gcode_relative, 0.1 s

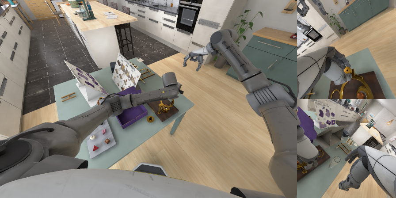R 784 -199 335, 0 0 -100, 55 84 0, 74, tips 11 6 134, 25 96 136, 7 96 135, -11 43 72. L 655 -112 169, 0 0 -100, -86 52 1, 18, tips 16 -32 134, 26 -66 135, 7 -67 135, -11 -46 60. Base. Camera 133 9 736, 62 9 -78, 14 -99 0

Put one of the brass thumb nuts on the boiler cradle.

T2 G91 G1 X0.7 Y0.9 Z-3.1 A0.0 B0.0 C0.0 S3.7
